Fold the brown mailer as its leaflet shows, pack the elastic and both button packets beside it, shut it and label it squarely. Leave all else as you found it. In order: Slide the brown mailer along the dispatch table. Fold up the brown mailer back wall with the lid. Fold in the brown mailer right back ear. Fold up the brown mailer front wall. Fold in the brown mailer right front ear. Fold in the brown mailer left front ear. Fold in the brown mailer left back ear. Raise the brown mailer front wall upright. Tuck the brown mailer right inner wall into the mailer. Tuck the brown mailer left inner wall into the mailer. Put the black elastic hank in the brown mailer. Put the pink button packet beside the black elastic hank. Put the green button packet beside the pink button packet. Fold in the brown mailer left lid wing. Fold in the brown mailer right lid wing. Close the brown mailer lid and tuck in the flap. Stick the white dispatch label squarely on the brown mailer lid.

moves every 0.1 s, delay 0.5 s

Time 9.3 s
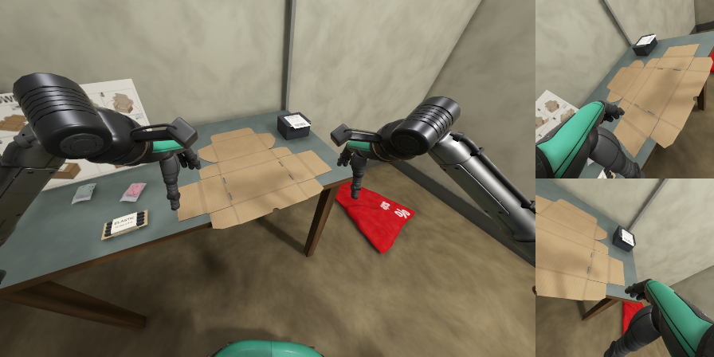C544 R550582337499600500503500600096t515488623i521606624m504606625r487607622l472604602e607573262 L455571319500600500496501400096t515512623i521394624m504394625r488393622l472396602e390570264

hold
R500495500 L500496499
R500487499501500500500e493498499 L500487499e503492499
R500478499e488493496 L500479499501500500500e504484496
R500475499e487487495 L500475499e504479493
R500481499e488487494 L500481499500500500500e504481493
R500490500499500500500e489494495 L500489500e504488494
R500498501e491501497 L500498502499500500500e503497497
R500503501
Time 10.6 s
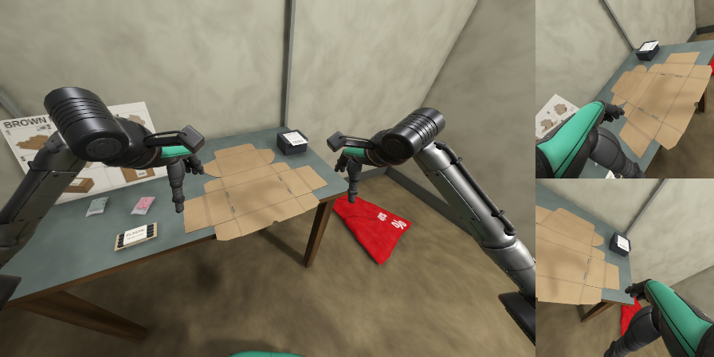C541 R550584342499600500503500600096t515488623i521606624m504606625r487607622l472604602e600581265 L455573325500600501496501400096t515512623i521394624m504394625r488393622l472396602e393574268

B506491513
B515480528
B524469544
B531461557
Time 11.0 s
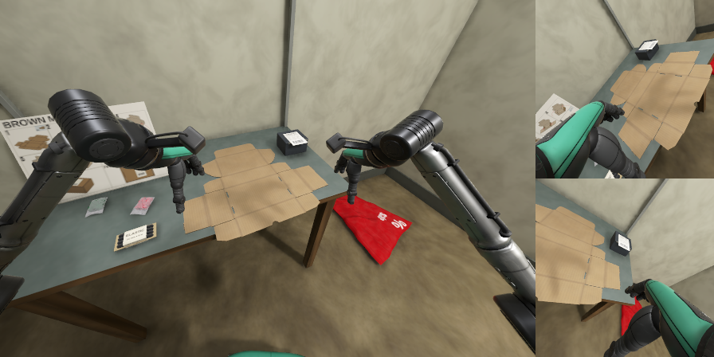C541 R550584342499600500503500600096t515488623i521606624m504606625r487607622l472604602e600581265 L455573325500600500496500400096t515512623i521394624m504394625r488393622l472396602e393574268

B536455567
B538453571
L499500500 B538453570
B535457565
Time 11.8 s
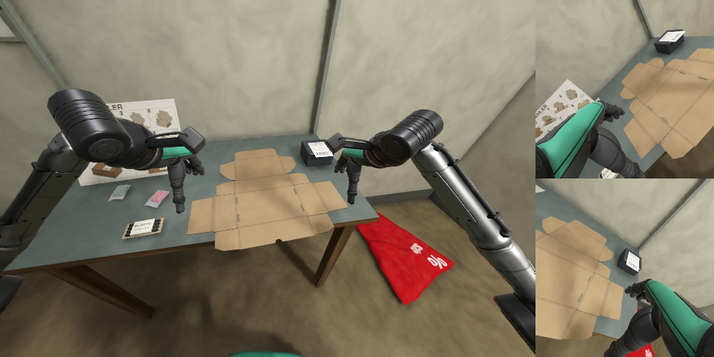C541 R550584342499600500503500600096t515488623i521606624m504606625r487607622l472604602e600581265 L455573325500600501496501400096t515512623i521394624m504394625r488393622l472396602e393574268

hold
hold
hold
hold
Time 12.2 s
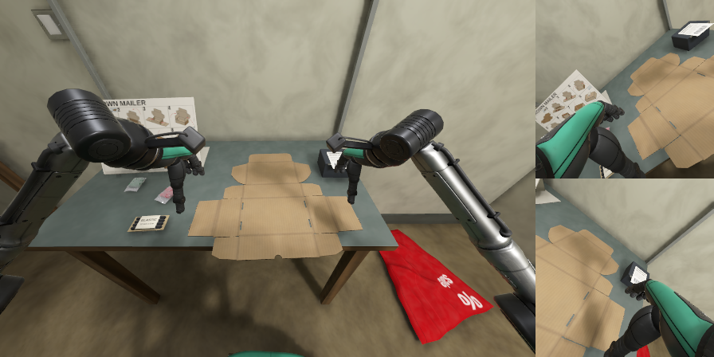C542 R550584342499600500503500600096t515488623i521606624m504606625r487607622l472604602e599581264 L455573324500600500496500400096t515512623i521394624m504394625r488393622l472396602e392574267

hold
hold
hold
Lt503498501i500498499
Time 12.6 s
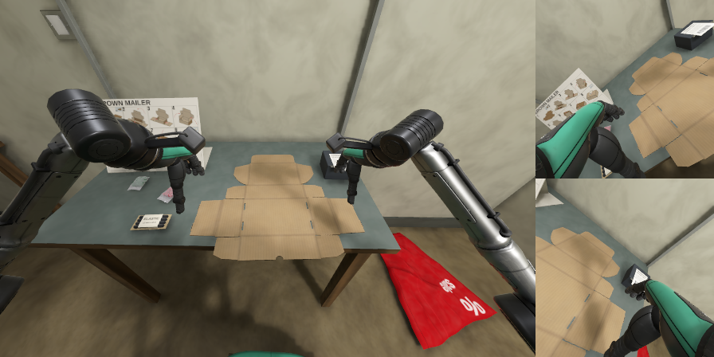C541 R550584342499600501503499600096t515488623i521606624m504606625r487607622l472604602e600581265 L455573325500600501496501400096t515512623i521394624m504394625r488393622l472396602e394574268

Lt530479502i501490496m500493499r500498499
Lt555449491i503474485m500482496r499488496l498497498
Lt554422471i505467477m500469489r497480491l494491493
Lt519413454i505473478m500464480r496468480l490485487
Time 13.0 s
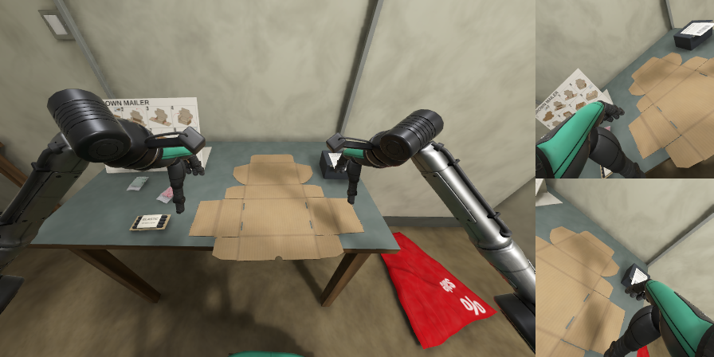C541 R550584342499600501503500600096t515488623i521606624m504606625r487607622l472604602e600581265 L455573324500600500496500400096t515512623i521394624m504394625r488393622l472396602e393574268

Lt488434461i503483483m500477485r496476483l490483483
Li501493492m500488490r498487488l494489489
Lt486486492i500497496m501495496r499496496
Lt493494497i500499499m501496497r500497496l499497496
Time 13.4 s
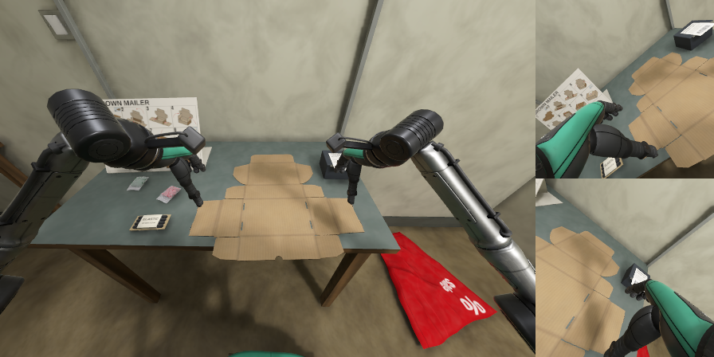C541 R550584342499600500503500600096t515488623i521606624m504606625r487607622l472604602e600581265 L455573324500600500496500400076t571465614i524372612m504374621r486381617l470394601e393574268

Rt504502501i500502499 Lt495497499i500499499m500498498l499497496
Rt531521502i501510496m500507499r500502499 Li500499498r500500499l499499498
Rt555551491i503526485m500518496r499512496l498504498 Lt498499500i500499498r500501500l499498497
Rt554578471i505533477m500531489r497520491l494509493 Li500498497r500501500l500499498
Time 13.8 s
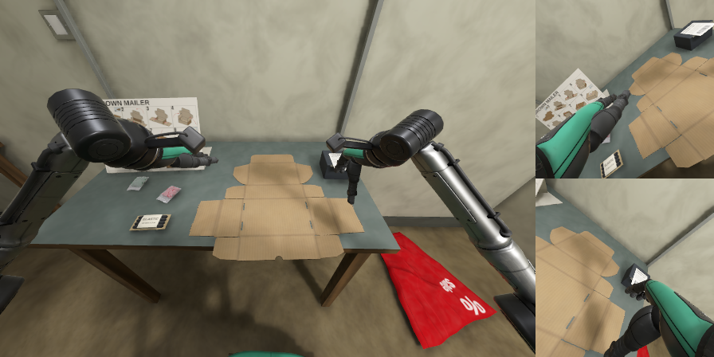C541 R550584342499600501503500600096t515488623i521606624m504606625r487607622l472604602e600581265 L455573324500600500496500400030t561399576i526359600m504349604r483357600l461379587e393574268

Rt519587455i505527478m500536480r496532480l490515487 Lr499497495
Rt488566461i503517483m501523485r496524483l491515485 Lt501500500
Ri501507492m501511490r498513488
Rt486513493i500503496m500505495r499505494l497506493 Lt501500500
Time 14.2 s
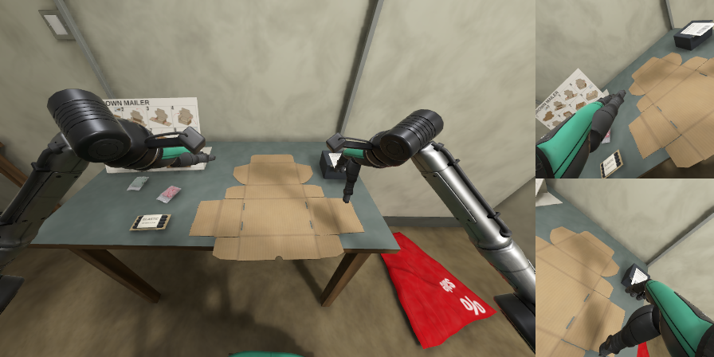C541 R550584342499600500503500600092t548508624i522616620m504615624r487611620l471605602e600581265 L455573324500600500496500400028t556396575i526358599m504347602r483359602l460379587e393574268

Rt493505498i500502497 Lt499500500
Rt494503500 L500500501r500497496
Rt496502500m500502499l499502497 L499504505499502500500t499500500e503504500
Rt498501499m500501499 L496511513497506501500e507510499
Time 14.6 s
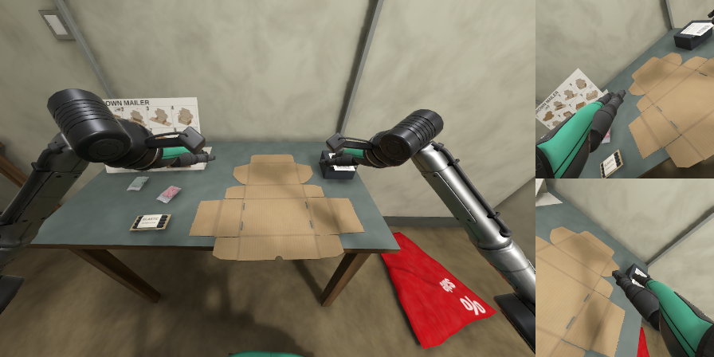C541 R550584342499600501503500600032t564598578i527642600m505649606r483642601l462619590e600581265 L455573324500600500496500400030t557397575i526357597m504347602r482358602l461379588e393574268

L492521522494509502500e512517498
L489532529493512502500e516522497
L486544531492514502500e519526494
L484552528492515502500e521527491
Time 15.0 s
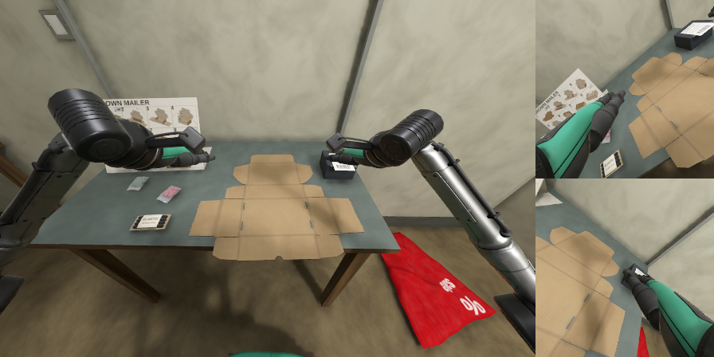C541 R550584342499600501503499600029t556603576i526641601m504653602r482644598l461621588e600581265 L455574325500600500495500400029t556396575i526357597m504347602r483358601l461379588e394575268

L484554522493515502500e520524490
L486552514494513502500e517521490
L490541508496510501500e513516491
L494524504498505501500l499498497e508509494
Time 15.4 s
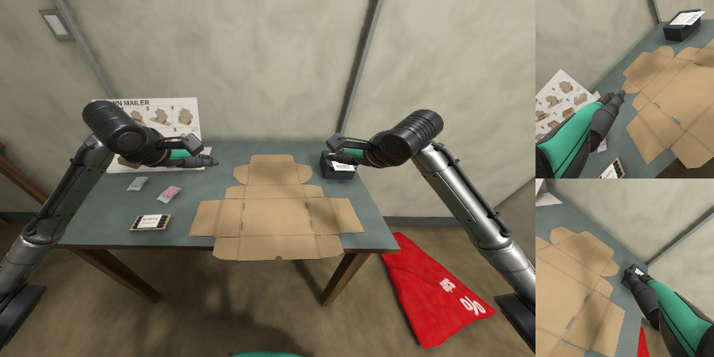C541 R550584342499600500503500600028t555604575i526641601m504653602r482644598l461620589e600581265 L450586336497599490479490403029t555396575i526357597m504347602r483358601l461379588e400583266

L498509501
L499502499500500500500
hold
L500499500
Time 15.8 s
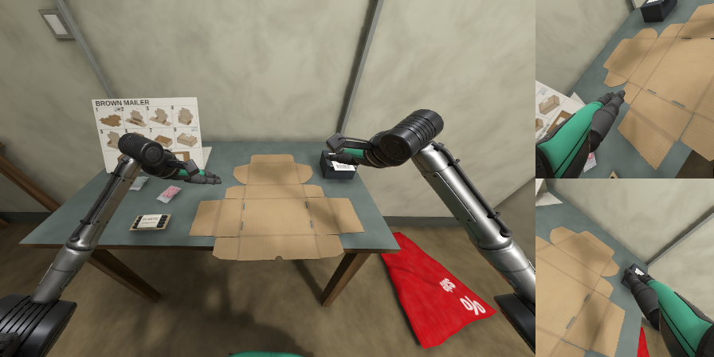C541 R550584342499600500503500600028t555604575i526641600m504653602r482644598l461620589e600581265 L444606342492598481463480409029t555396575i526357597m504347602r483358601l461379588e407592263

hold
hold
hold
L501498500
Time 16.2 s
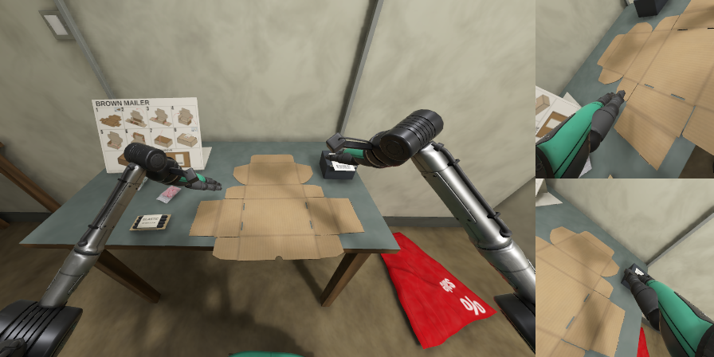C541 R550584342499600501503499600028t555604575i526641600m504653602r482644598l461620588e600581265 L444609342492598481461479410029t555396575i526357597m504347602r483358601l460379588e408593262

hold
L500499500
hold
R500500500
R505508501498495499500 L500500500
R513520503495488499500
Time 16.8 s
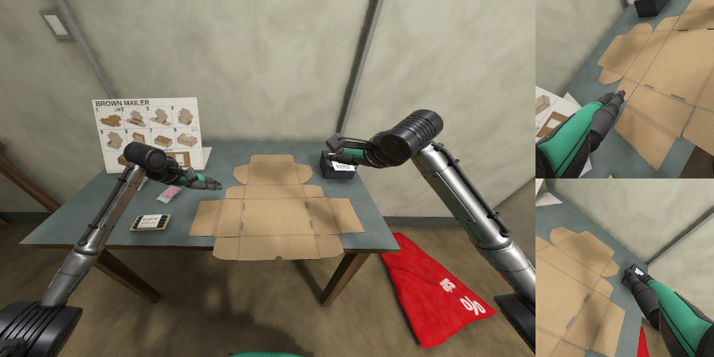C541 R550584342499600501503500600028t555604575i526641600m504653602r482644598l461621588e600581265 L444608343492598481461479410029t555396575i526357597m504347602r483358601l460379588e408593263

R518528505493484499500
R520530505492483498500
R519529505493483498500
R519529505493483498500
R518529505493483499500
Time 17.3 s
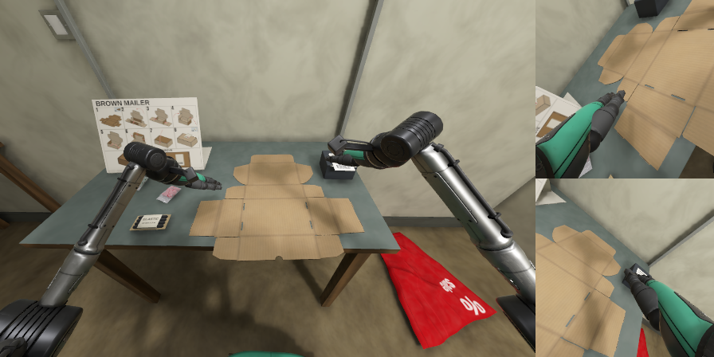C541 R553587343500600497496503600028t556604575i526641600m504653602r482645598l461621588e602581263 L444608343492598481461479410029t555396575i526357597m504347602r483358601l460379588e408593263

R518529504493483499500
R514521503495488499500
R507509501498494499500
R501501500
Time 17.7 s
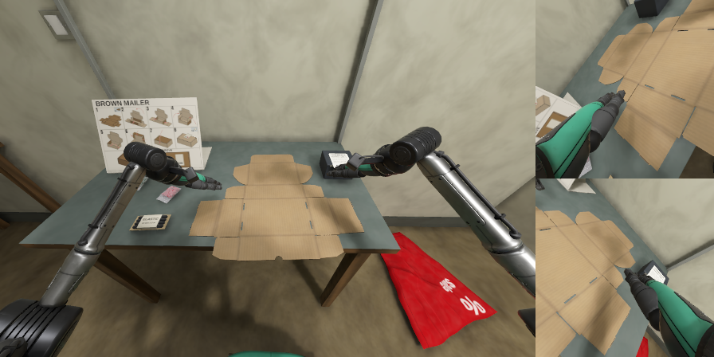C541 R561600345505599487472514595028t556604575i526641600m504653602r482645598l461621588e605581260 L444608343492598481461479410029t555396575i526357597m504347602r483358601l460379587e408593263

hold
hold
R499509501 L500510501
R499523503 L499524502
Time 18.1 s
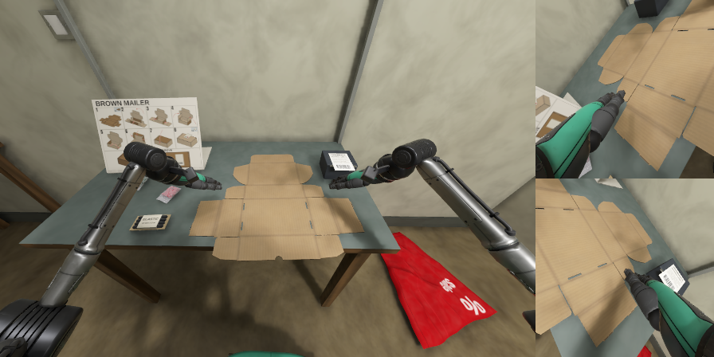C541 R566608346509598481456521587029t556604575i526641600m504653602r482645598l461621588e605580260 L444608343492598481461479410029t555396575i526357597m504347602r483358601l460379587e408593262

R499532503 L499532501
R499532503l500502497 L499532501
R499527502 L500526501
R499521500 L500520500
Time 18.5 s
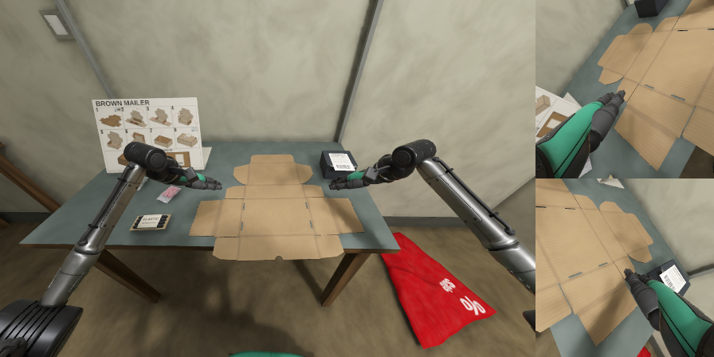C541 R566610346510598482456521587029t556604575i526641600m504653602r482645598l460621588e605580260 L444610343492598481461479410029t555396575i526357597m504347602r483358601l460379587e408593262

R500513499 L500512499
R500507499m500499501
R500506496 L500504495
R500505492i501502497 L500503490499501501500r500501500l500498497
